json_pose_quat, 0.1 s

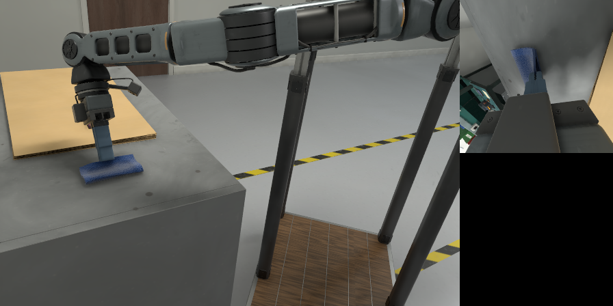R 588 -601 30, 34 36 -87, -60 -63 -50, 2. Camera 1194 -196 444, -85 -19 -49, -27 96 9
{"arm": {"position": [0.588, -0.601, 0.030], "rotation": [0.241, -0.897, 0.357, -0.095], "gripper": 0.002}}

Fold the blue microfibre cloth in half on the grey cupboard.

{"arm": {"rotation": [0.240, -0.898, 0.357, -0.096], "gripper": 0.016}}
